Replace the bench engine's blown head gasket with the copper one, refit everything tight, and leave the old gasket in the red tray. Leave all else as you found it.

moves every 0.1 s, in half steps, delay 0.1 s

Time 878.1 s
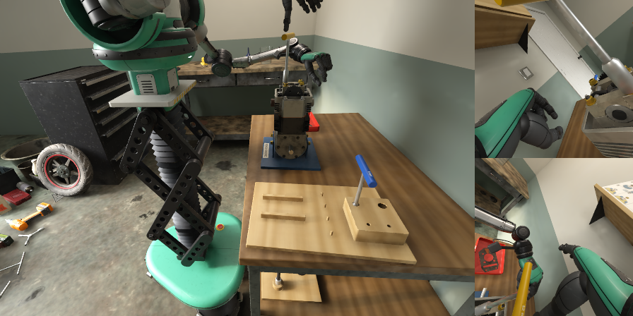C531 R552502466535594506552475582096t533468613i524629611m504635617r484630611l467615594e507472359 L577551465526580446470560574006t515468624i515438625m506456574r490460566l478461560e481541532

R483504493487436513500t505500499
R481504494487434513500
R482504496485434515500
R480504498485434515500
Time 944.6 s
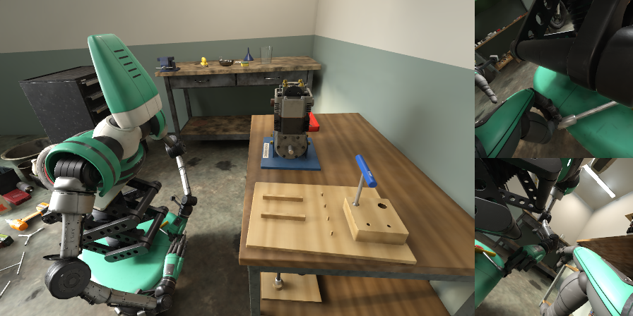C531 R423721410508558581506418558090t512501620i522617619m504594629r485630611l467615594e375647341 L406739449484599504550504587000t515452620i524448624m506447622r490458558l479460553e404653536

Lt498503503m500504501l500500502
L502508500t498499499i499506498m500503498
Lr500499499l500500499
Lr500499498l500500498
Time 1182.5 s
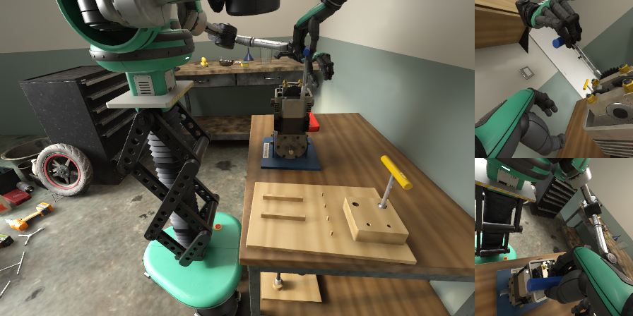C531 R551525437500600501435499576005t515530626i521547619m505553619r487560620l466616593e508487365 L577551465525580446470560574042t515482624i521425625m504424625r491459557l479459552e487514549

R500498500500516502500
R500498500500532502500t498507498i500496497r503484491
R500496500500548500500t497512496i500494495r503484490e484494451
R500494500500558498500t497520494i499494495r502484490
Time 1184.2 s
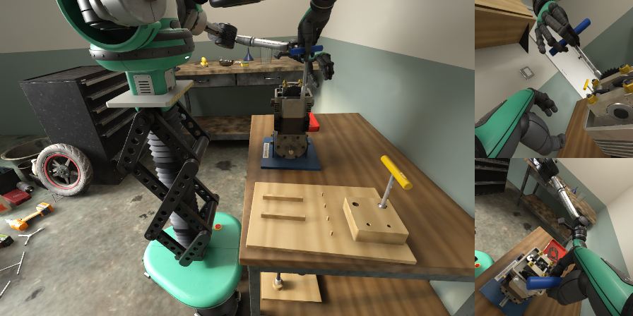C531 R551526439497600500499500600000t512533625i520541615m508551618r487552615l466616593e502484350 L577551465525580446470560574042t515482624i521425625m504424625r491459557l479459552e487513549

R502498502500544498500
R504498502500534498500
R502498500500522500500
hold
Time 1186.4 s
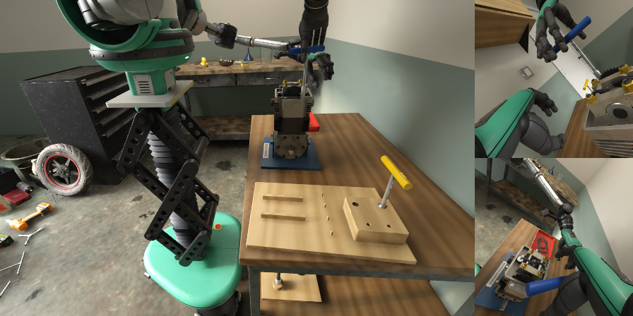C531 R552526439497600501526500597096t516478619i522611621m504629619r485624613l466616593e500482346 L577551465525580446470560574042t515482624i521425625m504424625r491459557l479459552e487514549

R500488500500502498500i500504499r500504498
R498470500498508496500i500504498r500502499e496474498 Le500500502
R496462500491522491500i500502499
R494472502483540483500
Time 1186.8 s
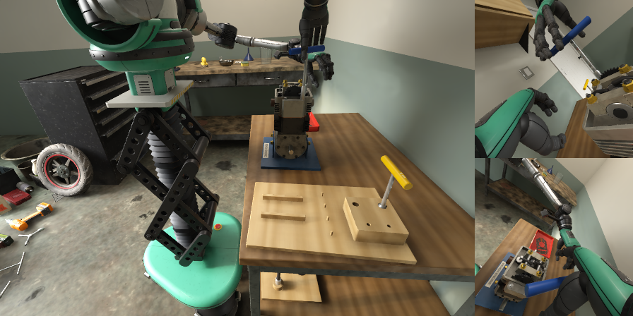C531 R552524439498600500527500596096t516478619i522616620m504635617r485630611l466616593e500480346 L577551465525580446470560574042t515482624i521425625m504424625r491459557l479459552e487513549

R492480505478554478500
R492484507478558476500
R494486506478558476500
R494488506476558476500e505434560
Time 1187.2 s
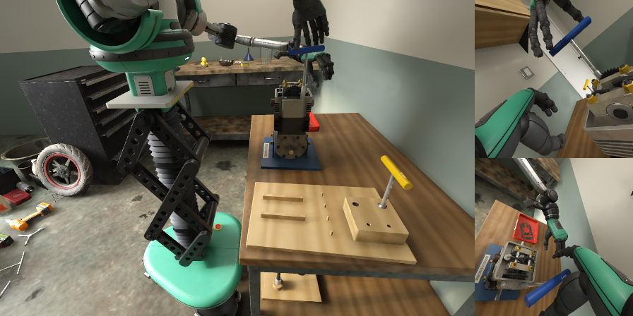C531 R551519439509599486557507582096t516478619i522617619m504635617r485630611l466616593e498467348 L577551465525580446470560574042t515482624i521425625m504424625r491459557l479459552e487514549

R496490504476556476500e505438570
R498494502478552478500
R498506498485538483500
R502518494493520492500
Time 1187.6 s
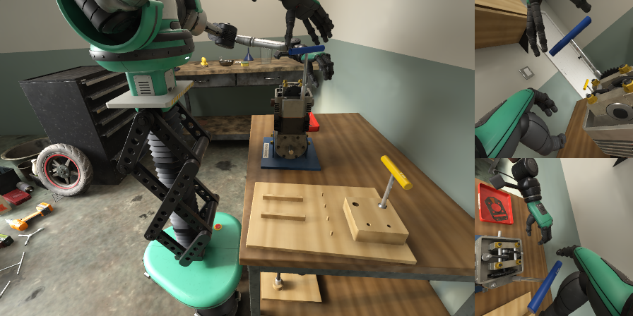C531 R550517439516592465584506553096t516478619i522617619m504635617r485630611l466616593e499456361 L577551465525580446470560574042t515482624i521425625m504424625r491459557l479459552e487513549

R503520490498506498500
hold
hold
hold
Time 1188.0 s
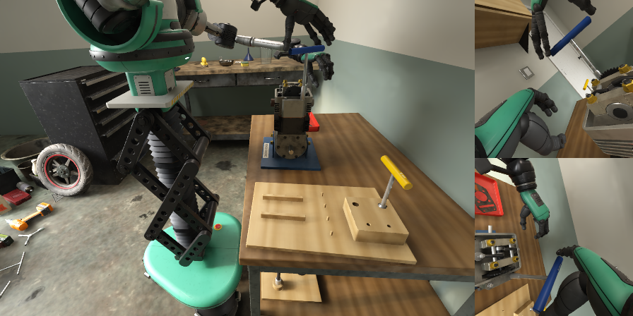C531 R551520437516591461589504545096t516478619i522617619m504635617r485630611l466616593e500456364 L577551465525580446470560574042t515482624i521425625m504424625r491459557l479459552e487513549

hold
hold
hold
hold
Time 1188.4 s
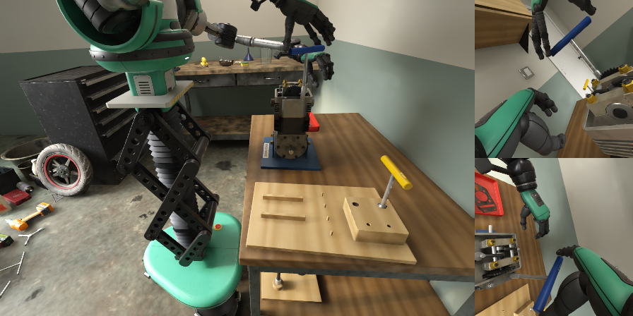C531 R551520437515591461589504545096t516478619i522617619m504635617r485630611l466616593e500456364 L577551465525580446470560574042t515482624i521425625m504424625r491459557l479459552e487513549

R500504498500502500500
R500506498
R500506500
R500502500
hold
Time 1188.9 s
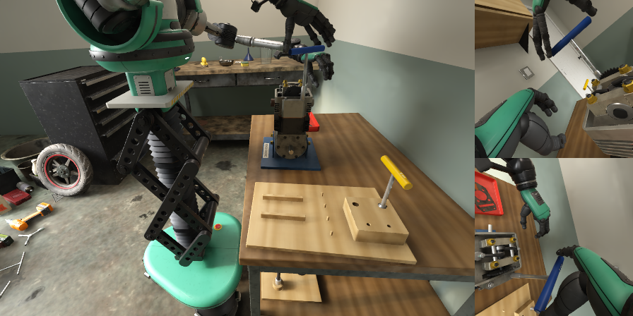C531 R551521437515591461589504545096t516478619i522617619m504635617r485630611l466616593e500456364 L577551465525580446470560574042t515482624i521425625m504424625r491459557l479459552e487513549

hold
Rt499510504m500486507
Rt499522505m499480509
Rt499521504m499481508
Rt499515501m500485504
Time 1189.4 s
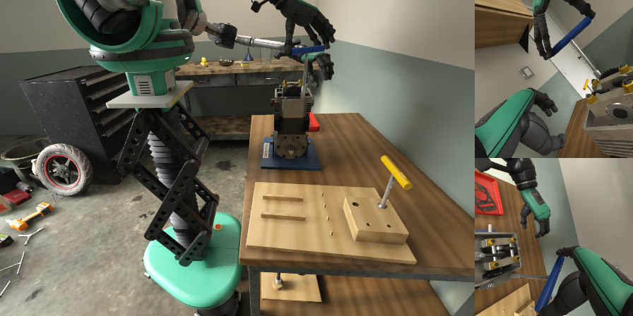C531 R551521437515591461589504545096t515490623i522617619m504622623r485630611l466616593e500456364 L577551465525580446470560574042t515482624i521425625m504424625r491459557l479459552e487513549

Rt502511500m500479506
Rt500511501
hold
Rt499512502m502482505
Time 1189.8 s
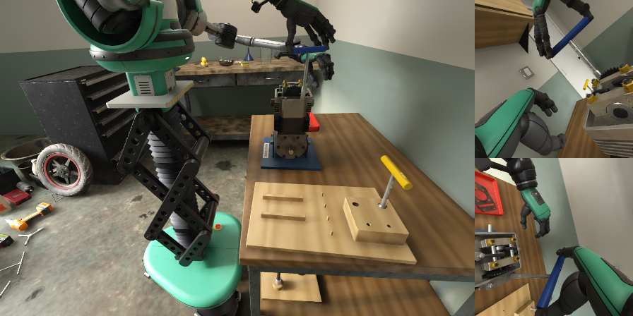C531 R551522437515591461589504545096t517491621i522617619m503621624r485630611l466616593e500456364 L577551465525580446470560574042t515482624i521425625m504424625r491459557l479459552e487513549

Rt501512502m502483505
Rt502512502
hold
hold
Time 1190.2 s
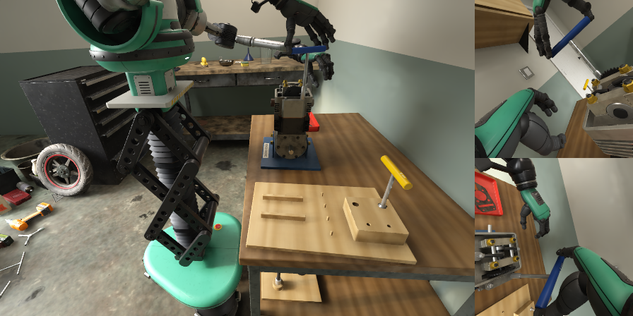C531 R551521437516591461589504545096t520491621i522617619m504620624r485630611l466616593e500456364 L577551465525580446470560574042t515482624i521425625m504424625r491459557l479459552e487513549

R496500496502490498500
R491500493504480496500
R491496493504484496500
R496494494
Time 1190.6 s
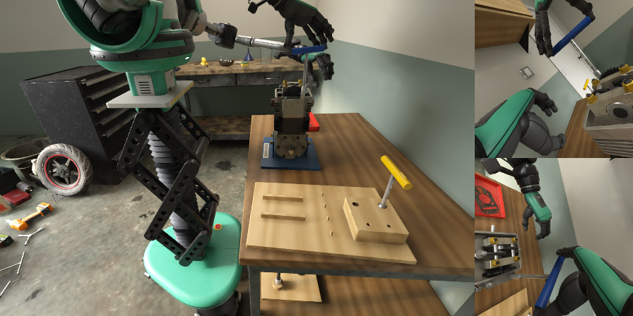C531 R550521437521591464585501552096t521491621i522617619m503620624r485630611l466616593e499457360 L577551465525580446470560574042t515482624i521425625m504424625r491459557l479459552e487513549

R500488500
R500484502
R500476502e492484499
R500472496500498500500
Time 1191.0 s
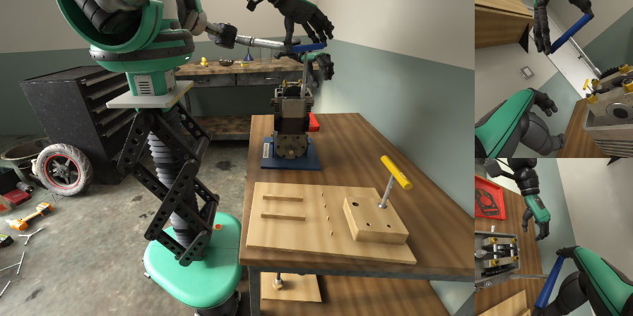C531 R550519436522591465585501553096t521490621i522617619m504619624r485630611l466616593e498456359 L577551465525580446470560574042t515482624i521425625m504424625r491459557l479459552e487513549

R506470477500482500500
R515474455500466500500
R523474434500454500500
R526474426500446500500
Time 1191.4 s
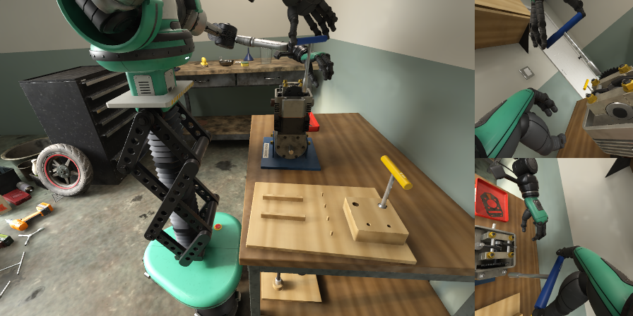C531 R553513429528591469573501569096t521490621i522617619m504619625r485630611l466616593e493457347 L577551465525580446470560574042t515482624i521425625m504424625r491459557l479459552e487513549

R530480419502444500500
R531490415502444500500
R535520413500452500500e459550437
R537548413500462498500e468552452
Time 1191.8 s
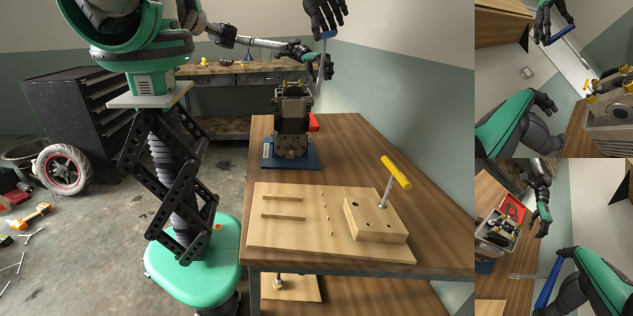C531 R559511416537591482546499589096t521490621i522617619m504619625r485630611l466616593e485464334 L577551465525580446470560574042t515482624i521425625m504424625r491459557l479459552e487513549

R537572415498470500500e477554464
R538580417500476500500e482554471
R536582419500478500500
R536582419500480498500
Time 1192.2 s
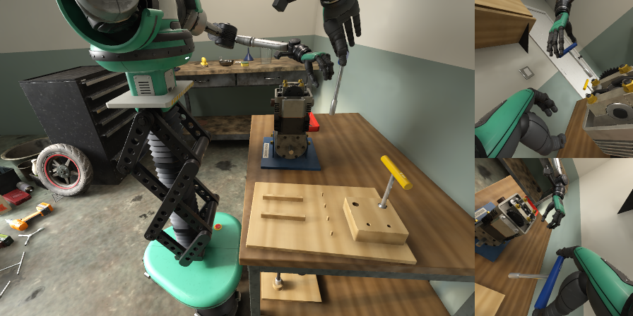C531 R568527397540591491526498597096t521490621i522617619m504619625r485630611l466616593e480477325 L577551465525580446470560574042t515482624i521425625m504424625r491459557l479459552e487513549

R534580419498478498500
R534580419498478498500
R526582418498480500500
R518582416500482500500
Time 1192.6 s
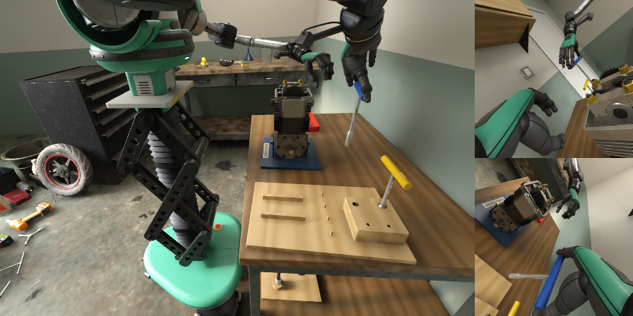C531 R574542383541591496514499599096t521490621i522617619m504619625r485630611l466616593e479485324 L577551465525580446470560574042t515482624i521425625m504424625r491459557l479459552e487513549

R505580415500486498500
R495578416498488498500e488532495
R490574425498492498500e492526497
R491568440498494500500
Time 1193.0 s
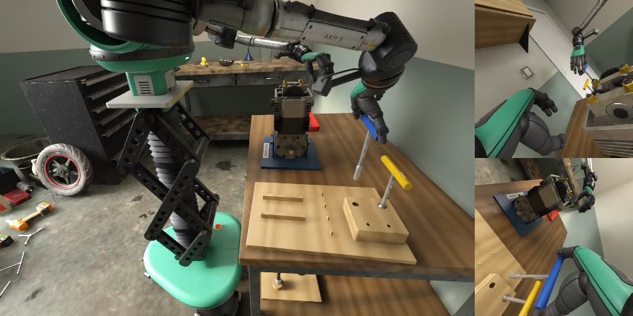C531 R575558366542591499504499600096t521490621i522617619m504619625r485630611l466616593e478494323 L577551465525580446470560574042t515482624i521425625m504424625r491459557l479459552e487513549

R493558466
R497542486
R500520498
R500506500
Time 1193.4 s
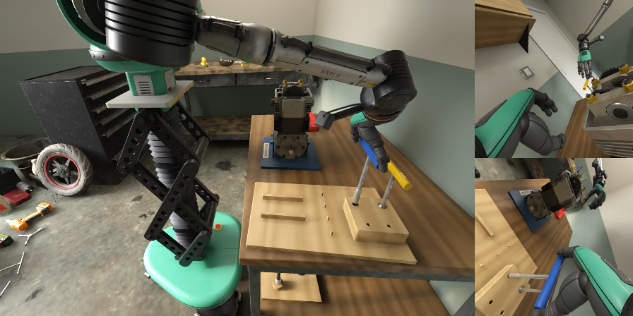C531 R574569360542591500503499600096t521490621i522617619m504619625r485630611l466616593e478499324 L577551465525580446470560574042t515482624i521425625m504424625r491459557l479459552e487513549

hold
R498498502500498500500
hold
hold
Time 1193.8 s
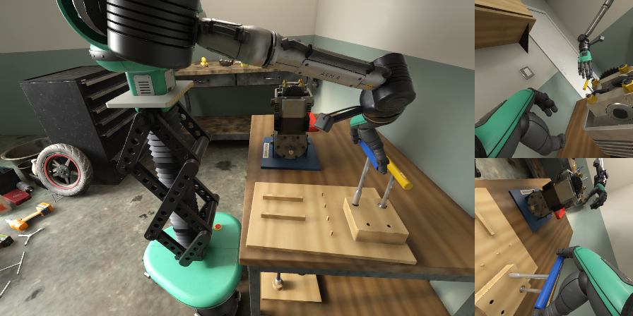C531 R574569360542591500502499600096t521490621i522617619m504619625r485630611l466616593e478499324 L577551465525580446470560574042t515482624i521425625m504424625r491459557l479459552e487513549

hold
R500498502500502498500
R500498504500504496500
R500502504
R500506502
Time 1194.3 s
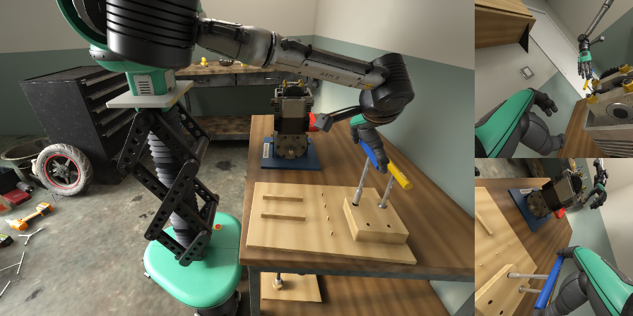C531 R575569361543590499503499600096t521490621i522617619m504619625r485630611l466616593e478499324 L577551465525580446470560574042t515482624i521425625m504424625r491459557l479459552e487513549

R500506500
hold
R500500500
R500500500
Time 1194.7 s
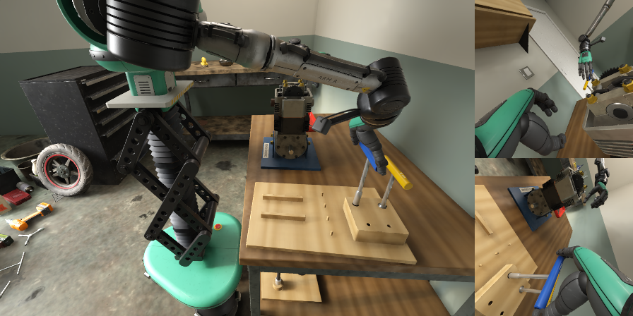C531 R575570361544590499503499600096t521490621i522617619m504619625r485630611l466616593e478500324 L577551465525580446470560574042t515482624i521425625m504424625r491459557l479459552e487513549

hold
hold
R498500500
R498500500500498498500
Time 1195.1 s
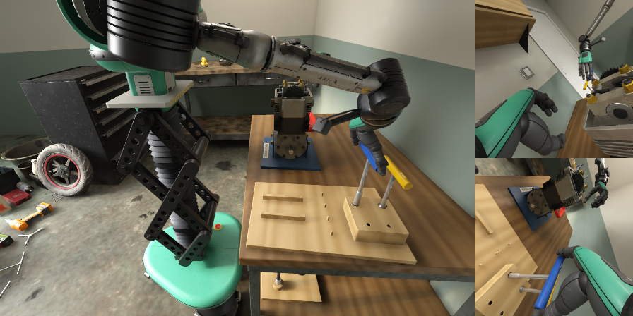C531 R575571361544590499503499600096t521490621i522617619m504619625r485630611l466616593e478500324 L577551465525580446470560574042t515482624i521425625m504424625r491459557l479459552e487513549

R498502500
R498502500
R498504500
R500506500
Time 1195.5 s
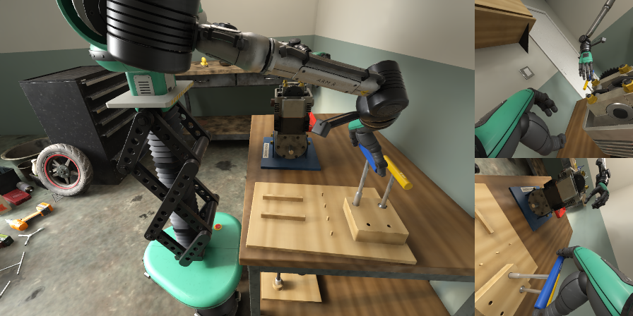C531 R575571361544590499503499600096t521490621i522617619m504619625r485630611l466616593e478500324 L577551465525580446470560574042t515482624i521425625m504424625r491459557l479459552e487513549

R500504500
hold
hold
R498514500
R498532500
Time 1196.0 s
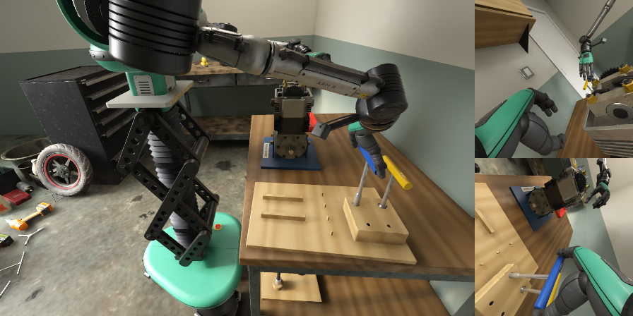C531 R575572361544590499503499600096t521490621i522617619m504619625r485630611l466616593e478501324 L577551465525580446470560574042t515482624i521425625m504424625r491459557l479459552e487513549

R498544500
R500540500
R500524500
hold
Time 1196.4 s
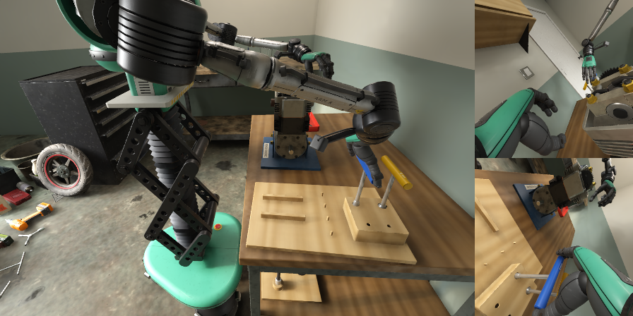C531 R574581361544590499503499600096t521490621i522617619m504619625r485630611l466616593e479505326 L577551465525580446470560574042t515482624i521425625m504424625r491459557l479459552e487513549

hold
hold
Rt503494500m500515493
Rt506494501m500520490
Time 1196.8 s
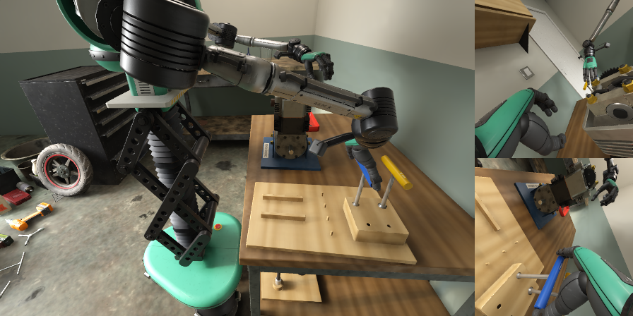C531 R574581361544590499503499600096t521490621i522617619m504619625r485630611l466616593e479505326 L577551465525580446470560574042t515482624i521425625m504424625r491459557l479459552e487513549

Rt508495500m500519489
R500502500t498499500m500510494
Rt490501500m500500501
Rt488501500m500496503
